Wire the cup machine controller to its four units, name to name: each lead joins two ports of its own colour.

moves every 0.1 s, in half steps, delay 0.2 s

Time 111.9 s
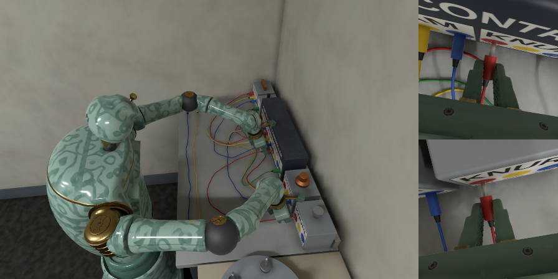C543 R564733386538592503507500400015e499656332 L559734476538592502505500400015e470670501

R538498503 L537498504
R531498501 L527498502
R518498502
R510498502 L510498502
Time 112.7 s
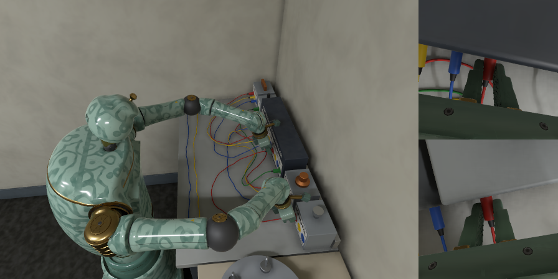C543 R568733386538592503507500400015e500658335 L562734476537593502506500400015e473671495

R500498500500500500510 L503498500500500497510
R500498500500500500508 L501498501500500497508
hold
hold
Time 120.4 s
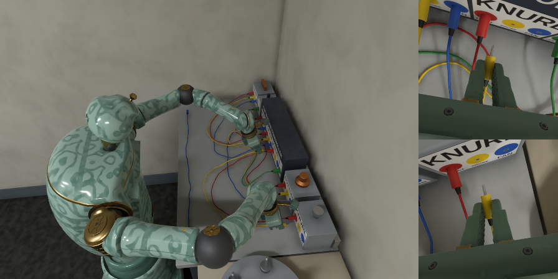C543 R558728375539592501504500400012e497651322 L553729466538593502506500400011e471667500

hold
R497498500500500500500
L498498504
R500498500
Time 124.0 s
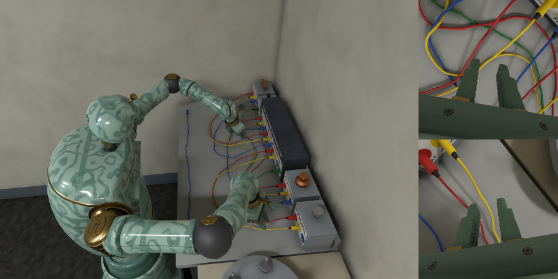C543 R535724376535592482452501412025e495642326 L525726503531592523560500420024e444659527

R408512504500542500500 L405510600501458501500
R409512506499542501500 L405510600500458503500
R409512506500542503500 L405512600500458503500
R409512506501542501500 L406510599501458501500
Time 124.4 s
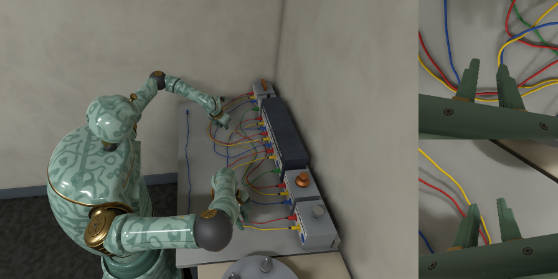C543 R518727377529592473430501429025e496641329 L508728522524592531579499439024e430660535

R408510504500542500500 L405510597500458500500
R406510506499542501500 L405510597500460500500
R408510507499542501500 L405510600501460501500
R409512506501542501500 L406510599501460501500
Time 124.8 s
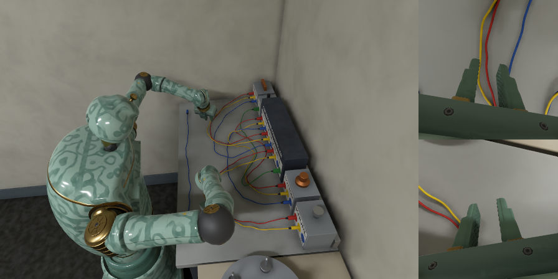C543 R496729378517592465410501457025e498646335 L485731546512592536595499470024e406665540

R406512506501540501500e509548522 L406510596501462501500
R408512507500538500500e511552520 L411508592503466500500
R423508506500526500500 L428506576501478499500
R443506504500512503500 L449504554500490500500
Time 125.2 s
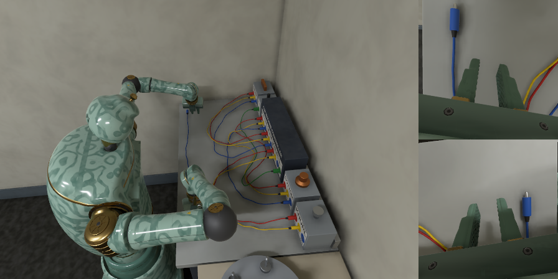C543 R479732379507592462401500483025e500652339 L467733565502592538600500495024e395667539

R470504500 L472502526e485508495
L491500508e494506497
R500500500500500500500 Le500504500
hold
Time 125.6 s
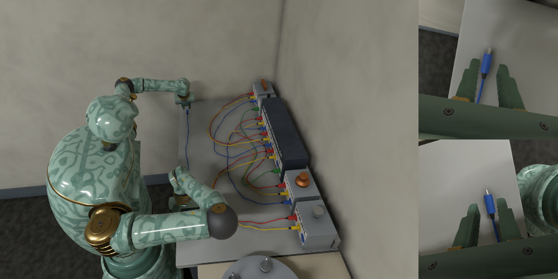C543 R467733380502592461400500495025e500659343 L455734577498592539600500506024e388669538

hold
R500522500500498500500 L500522500
R499544499 L497544500500498500500
R500544497500498500500 L499544501
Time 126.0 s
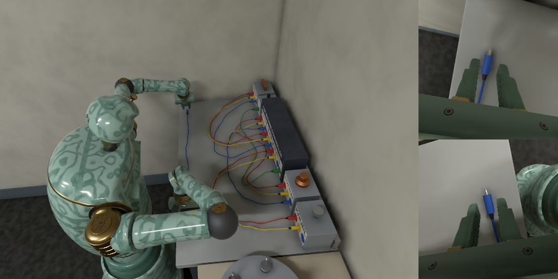C543 R467734380502592461400500495025e501660344 L456734577498592539600500506024e388669538

R500530500 L499528501
R500514500 L499512499
R500504500 L499504499
hold
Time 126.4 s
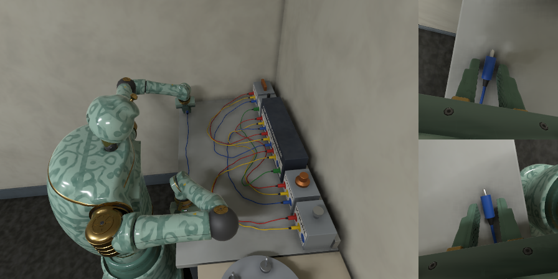C543 R467742380502592461400500494025e501664345 L455742578497592539600500507024e390669539

hold
R499500499500500500476 L499500499500500500476
hold
L500500500
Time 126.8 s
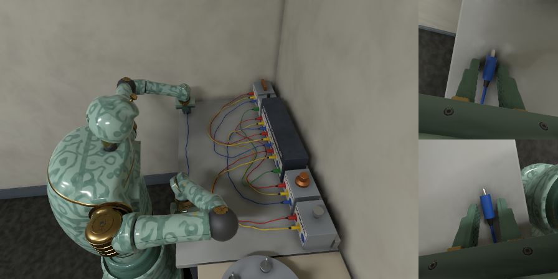C543 R467742380502592461400500494025e501664345 L455743578497592539600500507022e390669539

hold
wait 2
R507480504 L507476488
R518460508 L519452474
R539448507500494500500 L547442456500502500500
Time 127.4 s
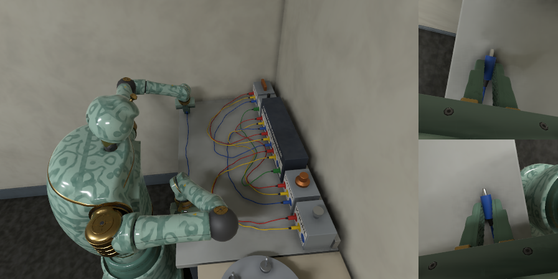C543 R467742380502592461400500494013e501665345 L455742577497592539600500507012e390669539

R562448505500488500500 L580448444500506500500
R578460501500476500500 L604464438500518500500
R584476498500464500500 L615478439500530500500e592474504
R582486497500458497500 L616482440500538500500
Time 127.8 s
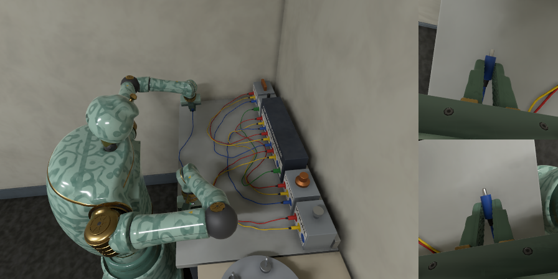C543 R477731382505592461401500487013e500655342 L468731567499592539600500503012e395667539

R579488497500458497500 L615480436500542500500
R579490497500458500500 L603488420500546500500
R581490495500458500500 L592492405500546497500
R578490493501458499500 L578492394500546497500
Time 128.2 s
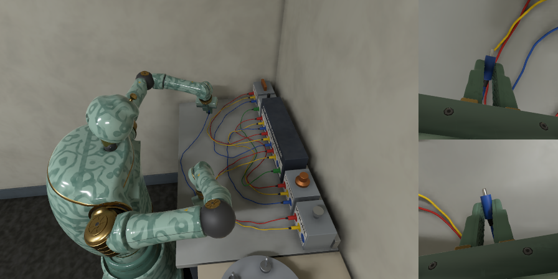C543 R497728381517592465411500454013e498644337 L496728551511592537595501470012e419661538

R577490488501458499500 L570494388500546500500
R576492481499458499500 L567496385499546499500e564486475
R576492478499458499500 L566496383499544499500e566488471
R574494477500458500500 L566494383500544500500e569494465
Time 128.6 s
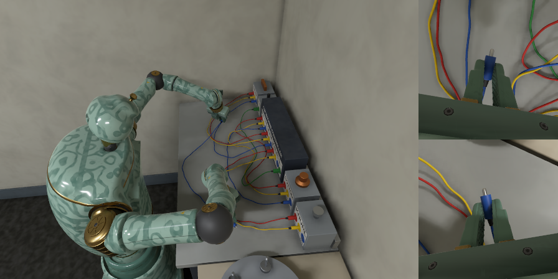C543 R512726379526592472427500432013e496642332 L511727530522592533582501443012e429660535

R573494475500460500500 L566494383500544500500e572500460
R573494475501460499500 L566496383499544499500e566496457
R573494475501458499500 L566496383499546499500
R571494477500458500500 L566494383499546499500
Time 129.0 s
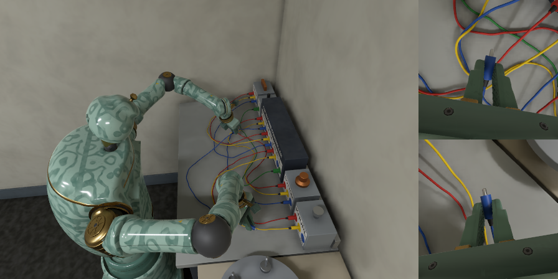C543 R529725374534592481451500413013e495641324 L525726504531592523559501419012e445658527

R571494477499458499500 L566496383500544500500
R571496477499458499500 L567494385500544500500
R571498477500460500500 L567496385499542499500
R571512480501464499500 L570506390499534499500
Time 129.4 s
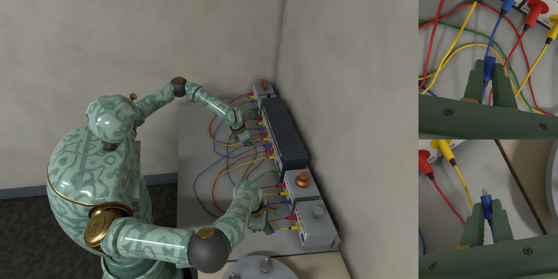C543 R545724369538592492481500402013e493642317 L540726478537592512529501404012e459659515

R570528484501470499500 L571520406500524497500
R555538492500484500500 L560536441500512497500
R534536498500494500500 L542542477
R513520502 L521528499
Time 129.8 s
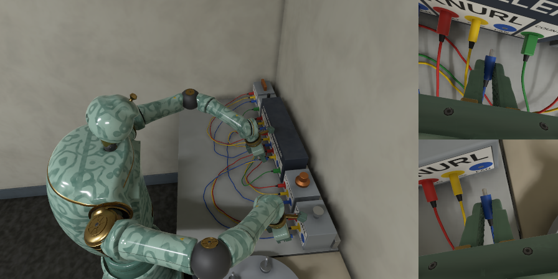C543 R561730365539592502505500400013e494651315 L556730455538592502506500400012e474666493

R501504501
hold
hold
hold
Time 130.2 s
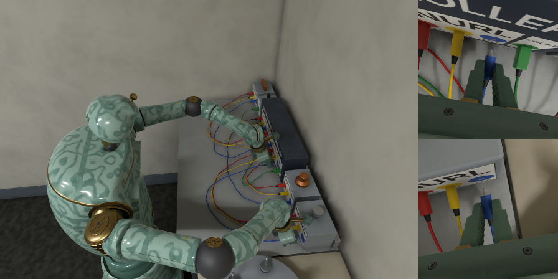C543 R563732365539592503506500400013e495653316 L558734455539592502506500400012e475669490

hold
L500498503
L498498504
hold
hold
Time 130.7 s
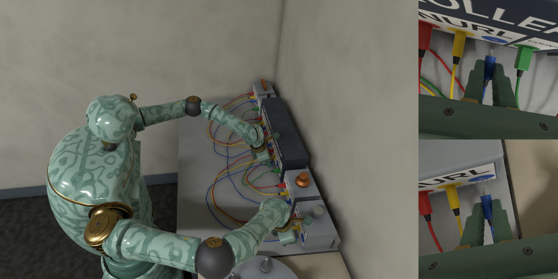C543 R563732365539592503506500400013e495653317 L558734455539592502506500400012e475669490

L500498500
hold
R503498500 L503498500
R511498500 L510498499501502501500
R516498502 L513500499
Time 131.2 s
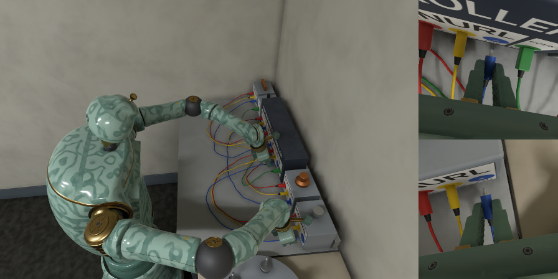C543 R563732365539592503506500400013e495653317 L558734455539592502506500400012e475669490

R514500500 L514500498
R514500500 L517498501
R517498501 L518496502
R521498502 L524498502
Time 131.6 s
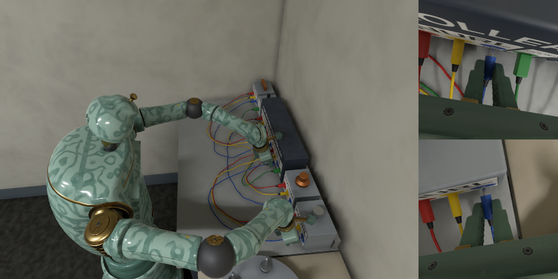C543 R566732365539592503506500400013e496654318 L561734455538592502505500400012e477670487

R528498501 L530498502
R530498502 L530498502
R524498502500498494500
R514498500 L516498502499500493500
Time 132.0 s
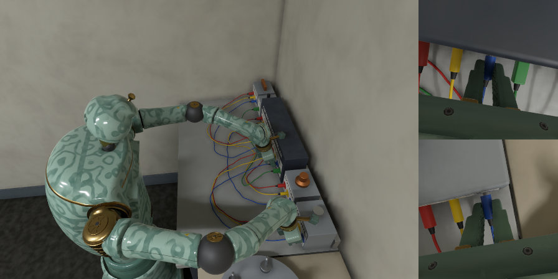C543 R568732365537593502506500400013e497656321 L563734455536593502505500400012e478672481

R503498500 L504498502e496488523
R497498500 L499498501
L499498501
hold
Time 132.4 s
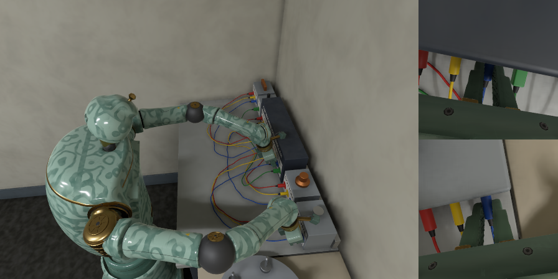C543 R569732365538592502506500400013e497655321 L564734455537593502506500400012e478671482

hold
R500498500500500500510 L500498500500500500510
R500498500500500500509 L500498500500500500509
hold
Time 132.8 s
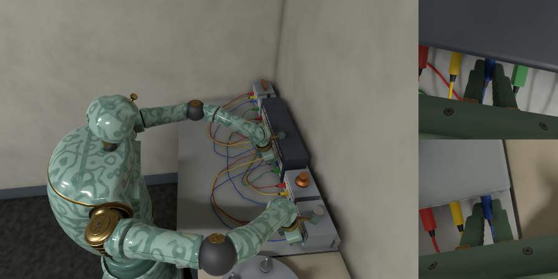C543 R569732365539592503506500400013e497655320 L564734455538592502505500400012e478670484

hold
R493486498 L493486501
R484466498 L484464501
R472438499 L470436498
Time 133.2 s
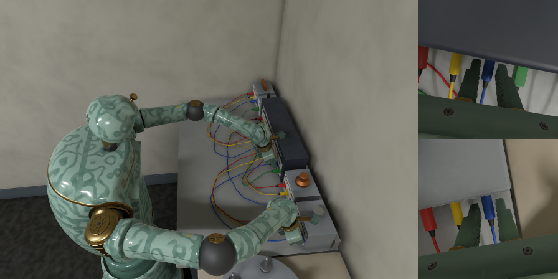C543 R568732365539592503506500400022e497654319 L563733455538593502506500400021e477670484

R459414497 L456412497
R448400497 L445398497
R442398497 L442396497e472426543
R448412497 L448408497e475436532
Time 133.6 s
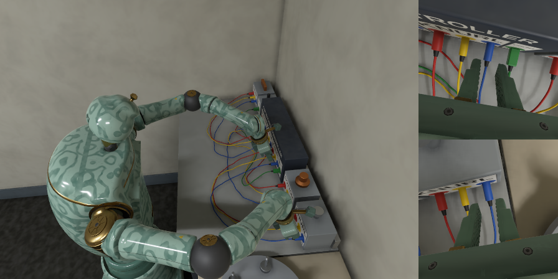C543 R562718365539592503506500400022e493647315 L557719455539592502505500400021e475662491

R459432497 L459428497
R475458499 L473456498
R489480500 L489480500
hold
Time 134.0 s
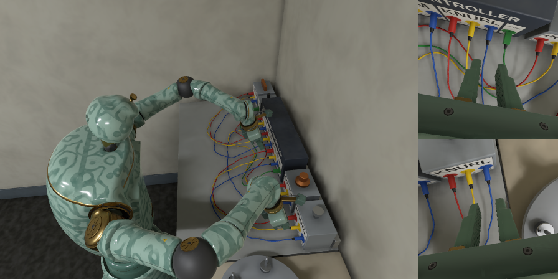C543 R552701364539592503507500400022e486636308 L547701454539592502505500400021e470650499

hold
hold
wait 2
L497500497
hold
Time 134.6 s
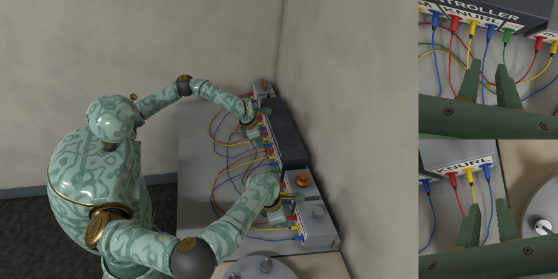C543 R551700364539592503507500400022e486634308 L546700454538592502505500400021e469648499

hold
hold
hold
hold
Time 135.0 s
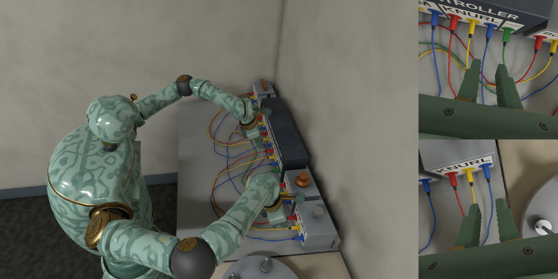C543 R551700364539592503507500400022e486634308 L546700454538592502505500400021e469648499

hold
hold
hold
hold
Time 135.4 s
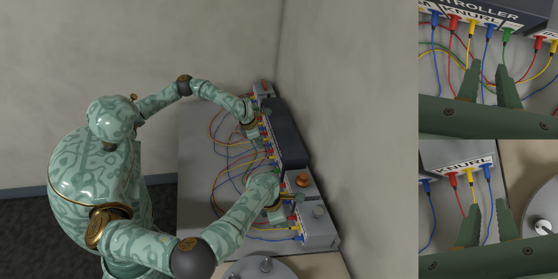C543 R551700364539592503507500400022e486634308 L546700454538592502505500400021e469648499

hold
hold
hold
hold
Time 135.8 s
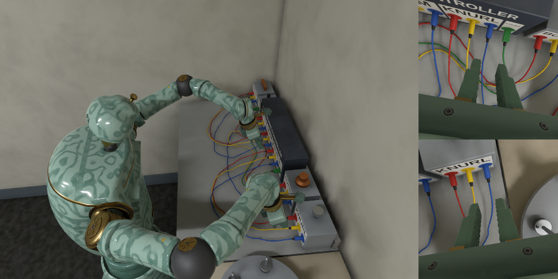C543 R551700364539592503507500400022e486634308 L546700454538592502505500400021e469648499

done
